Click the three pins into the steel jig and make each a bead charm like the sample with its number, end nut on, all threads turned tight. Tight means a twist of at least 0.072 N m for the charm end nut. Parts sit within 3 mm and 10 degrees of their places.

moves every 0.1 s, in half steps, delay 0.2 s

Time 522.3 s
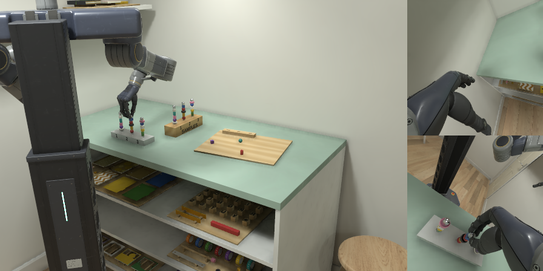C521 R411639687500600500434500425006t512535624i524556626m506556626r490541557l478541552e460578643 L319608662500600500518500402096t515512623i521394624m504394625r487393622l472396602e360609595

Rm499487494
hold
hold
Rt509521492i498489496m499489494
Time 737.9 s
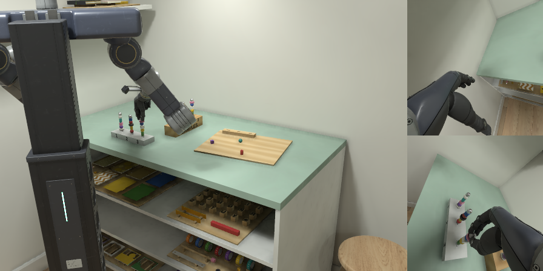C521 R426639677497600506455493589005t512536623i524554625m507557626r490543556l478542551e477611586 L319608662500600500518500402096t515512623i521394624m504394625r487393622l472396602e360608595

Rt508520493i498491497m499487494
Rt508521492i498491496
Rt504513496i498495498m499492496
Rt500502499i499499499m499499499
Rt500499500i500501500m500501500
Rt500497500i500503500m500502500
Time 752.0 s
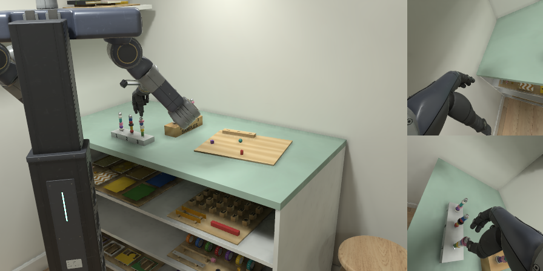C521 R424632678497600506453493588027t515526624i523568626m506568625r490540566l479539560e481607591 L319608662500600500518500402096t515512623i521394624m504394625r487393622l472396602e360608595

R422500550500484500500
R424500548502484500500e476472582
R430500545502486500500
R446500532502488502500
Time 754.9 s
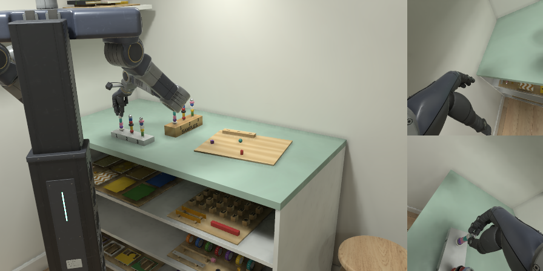C521 R398640697496600506436493577008t515535625i524556626m506559626r490540566l479539559e470601619 L319608662500600500518500402096t515512623i521394624m504394625r487393622l472396602e360608595

Rt502515495i498491497m500492497r500500497l501501498
Rr500500497l501501498
Rr500500497l500500498
hold
Rm499492496r500501497l500500498
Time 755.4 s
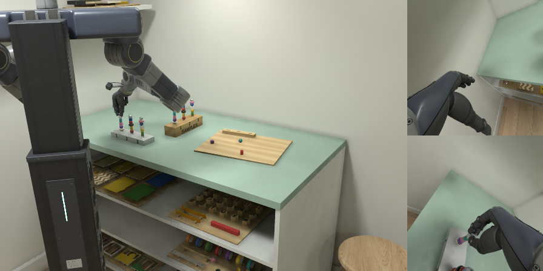C521 R398640697496600506436493577005t515536624i524554626m507558626r490540561l479540555e470601618 L319608662500600500518500402096t515512623i521394624m504394625r487393622l472396602e360608595

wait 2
Rt501508498i499496499m500496499
Rt500499500i500501500m501500500r500499501l500500501
Rt500498500i500502500m501502500
Rt500498500i500503500m500503500
Rt500497500i500503500m500504500
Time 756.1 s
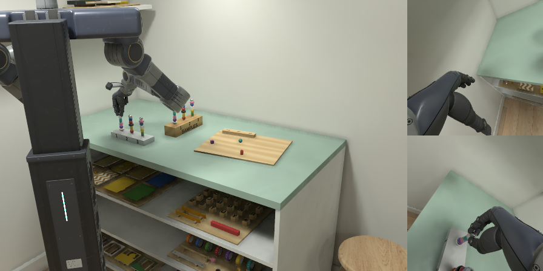C521 R398640697496600506436493577007t515535625i525555626m506559626r490541558l479540553e470601618 L319608662500600500518500402096t515512623i521394624m504394625r487393622l472396602e360608595

Rt500494500i500510500m500506500r500500502l500500502
Rt500496500i499508500m500503500r500500503l500500503
Rt500498500i499505500r500500503l500500503
Rl500500503
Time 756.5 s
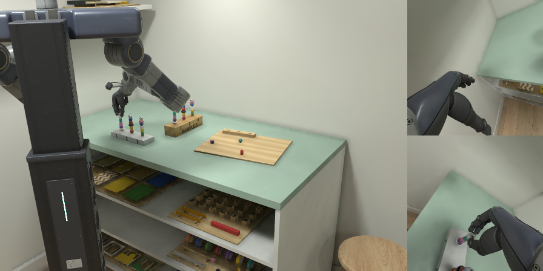C521 R398640697496600506436493577016t515531625i525560626m507563626r490540559l478540554e470601618 L319608662500600500518500402096t515512623i521394624m504394625r487393622l472396602e360608595

Rr500500502
R500498500r500500502l500500502
Rr500500502
R502498500t500506500i500492500m500494500r500500503l501499502
hold
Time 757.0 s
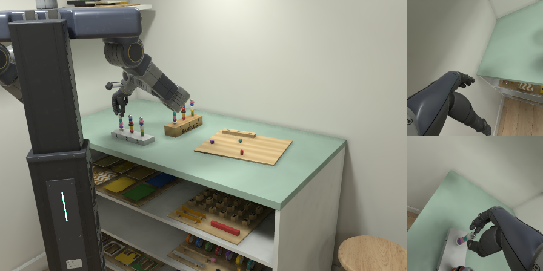C521 R398640697496600505436493577021t515529625i524565626m506565626r490540563l478540558e470601619 L319608662500600500518500402096t515512623i521394624m504394625r487393622l472396602e360608595

Rt500506500i500492499m500494500
Rt500506500i500493499m500494500
Rt500500499i499497499m500494500
Rt501503499i499497499m500498499
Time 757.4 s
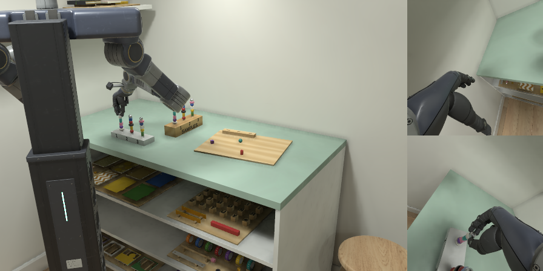C521 R398640697496600506436493577010t515534625i524558626m506559626r491540566l479539560e471601619 L319608662500600500518500402096t515512623i521394624m504394625r487393622l472396602e360608595

Rt501509497i498495498m500497498r500501499l500500499
Rt502516496i499493498m499496497r500500497l500500497
Rt502516495m499495497l501500497
Ri498492497r500500497
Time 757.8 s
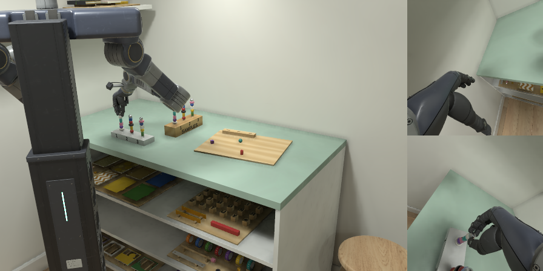C521 R398640697496600506436493577008t515533625i524557626m507556626r491540566l479539560e471601619 L319608662500600500518500402096t515512623i521394624m504394625r487393622l472396602e360608595

Rm500494497r500500497l501501497
Ri497491496
Rr499500497l500500498
Rt501514495r499500497l500500498
Rt501515495i498490497l500500498
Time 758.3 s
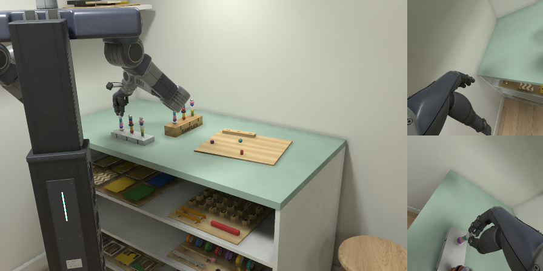C521 R398640697496600505436493577006t515536624i524557626m506556625r491540561l480540555e471601619 L319608662500600500518500402096t515512623i521394624m504394625r487393622l472396602e360608595

R498498498500516500500t502521492i498487495m499491496r500501498l500501498
R497498496500548500500t502523491i497486495m499490495
R495498495500570500500t503523491r500501499l500501499e463528493
R495498497500576500500r500501499l500501499
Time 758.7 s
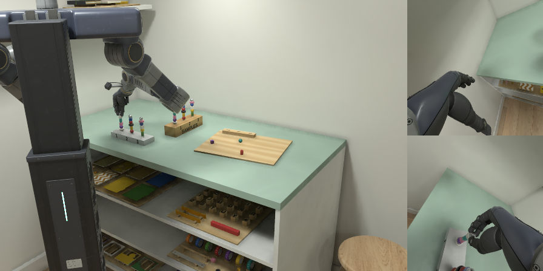C521 R398640697497600506444493583004t514536624i525556626m506555625r490540558l479540553e470602618 L319608662500600500518500402096t515512623i521394624m504394625r487393622l472396602e360608595

R498498498500576498500r500501499
R498498498502576498500t508522492r500501499l500501499
R498498498502560498500i497487494r500501499e455500525
R500498498502530500500t511521492r499501499
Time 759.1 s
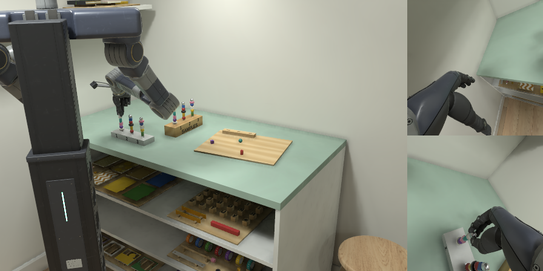C521 R397640697500600506498494600002t509538623i524556626m505555625r490541557l478541552e460607618 L319608662500600500518500402096t515512623i521394624m504394625r487393622l472396602e360608595

hold
Rt513521492i497489496m500489495r500501500
hold
hold
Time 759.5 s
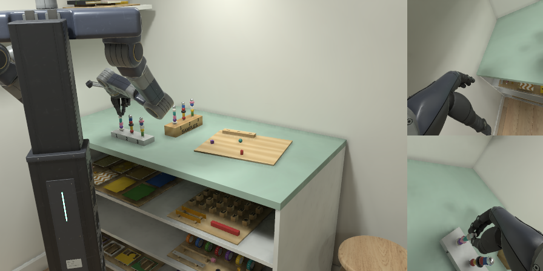C521 R397640697501600507518493598002t508538623i524554625m505556625r490542556l478542551e454608620 L319608662500600500518500402096t515512623i521394624m504394625r487393622l472396602e360608595

Rt510516494i497491496m500491495
R500498498t503505499i499496499m500498499
Rt499499500i500500499m500502500
Rt499497500i499501499m500503500
R500498498t500497500i500503499m500504500
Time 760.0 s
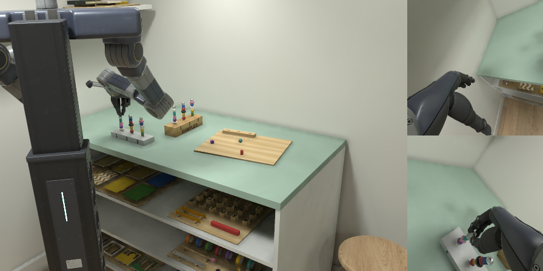C521 R397640697501600507518493598002t510538623i525555626m505555625r490543556l478542551e454608620 L319608662500600500518500402096t515512623i521394624m504394625r487393622l472396602e360608595

Rt500496500i500503500m500504500
Rt503494500i500507500m501505500r500498503l501498502
Rt504496500i499505500r500497504l500499503
Rt505498500m501502500r500498506l501498505
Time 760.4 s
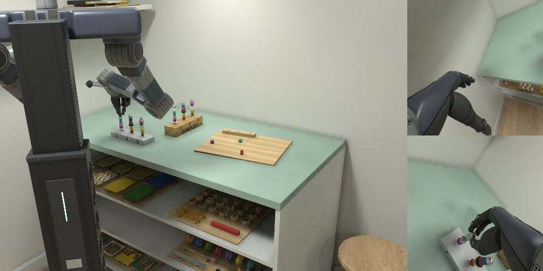C521 R397640697501600507518493598010t509534624i525558625m504560625r490543556l478542551e454608621 L319608662500600500518500402096t515512623i521394624m504394625r487393622l472396602e360608595

Rl500499504
Ri499500500m501500500
Rr500500502l500500502
Rt501500501r500500502
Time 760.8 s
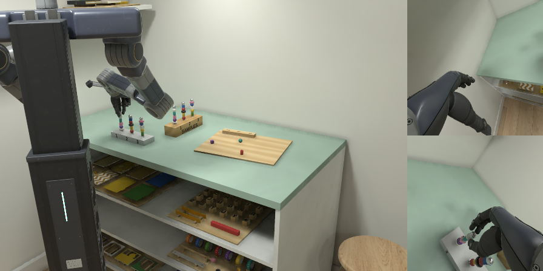C521 R397640697501600507518493598018t514530624i524563625m506563625r490540562l479540556e454608621 L319608662500600500518500402096t515512623i521394624m504394625r487393622l472396602e360608595

Rr500500502l500500502
Rr500500502
R500496498t500499500i500501500m500502500
R500478498l501500501
R499460496500498500500t500496500i500504500m500504500
R501446494498492500500t500488500i500512500m500511500
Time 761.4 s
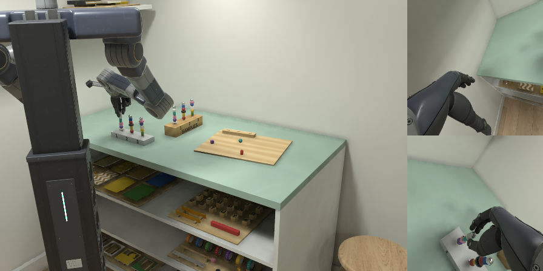C521 R397639697501600507518493598019t515530625i524564625m506564625r490540566l478540559e454608621 L319608662500600500518500402096t515512623i521394624m504394625r487393622l472396602e360608595

R506444489498486498500t500481500i500520500m500519500
R517454479498484498500t500475500i500524500m500523500e527490502
R529468465496482501500t500474500i500525500m500526500e536500483
R543478449496478501500t501480499i500522499m500523500e544514455
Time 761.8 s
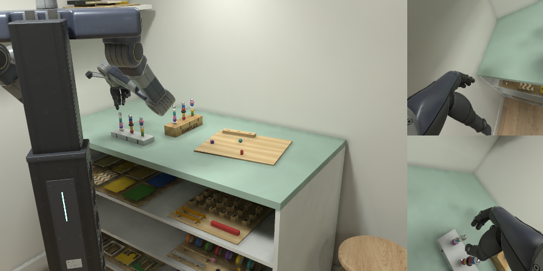C521 R398628695501600506510494599050t515515625i524580625m507580625r490540566l479539559e456605623 L319608662500600500518500402096t515512623i521394624m504394625r487393622l472396602e360608595

R553484436496474501500t500486498e547520436
R558488429496472499500e545522425
R560488426496470499500e539520421
R556488429494470499500e533516422
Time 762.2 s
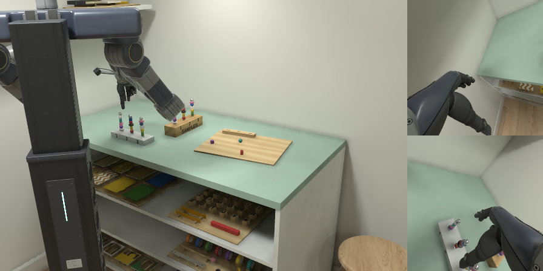C521 R409624684500600504493496600096t515490624i524606624m507606626r490540566l479539559e465608614 L319608662500600500518500402096t515512623i521394624m504394625r487393622l472396602e360608595

R551488436494474499500e526510429
R541492449496480499500e518506445
R529494463496484501500e513502462
R515496480e508500483
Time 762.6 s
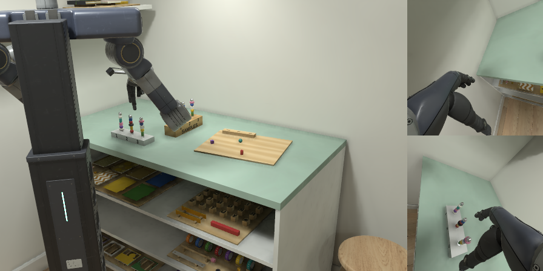C521 R421621669500600501472499596096t515488623i524606624m507606625r490540566l479539559e472612596 L319608662500600500518500402096t515512623i521394624m504394625r487393622l472396602e360608595

hold
R500500498500500498500
hold
hold
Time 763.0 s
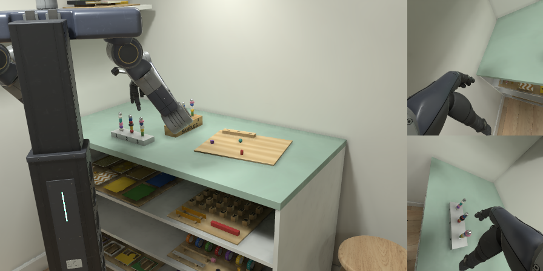C521 R424620666500600500467500594096t515488623i524606624m507606625r490540566l479539560e474612590 L319608662500600500518500402096t515512623i521394624m504394625r487393622l472396602e360608595

hold
hold
hold
hold
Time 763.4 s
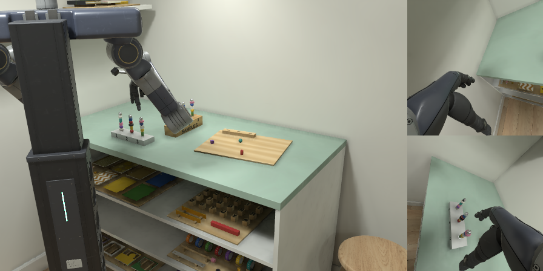C521 R424621666500600500467500594096t515488623i524606624m507606625r490540566l479539560e474612591 L319608662500600500518500402096t515512623i521394624m504394625r487393622l472396602e360608595

hold
hold
hold
hold
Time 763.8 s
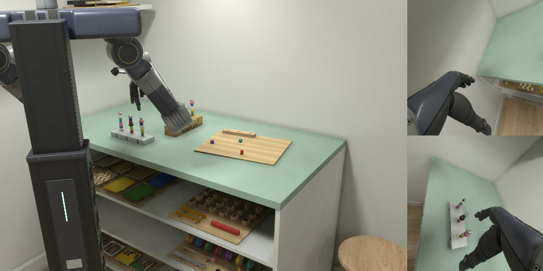C521 R424621666500600500467500594096t515488623i524606624m507606625r490540566l479539560e474612591 L319608662500600500518500402096t515512623i521394624m504394625r487393622l472396602e360608595

done
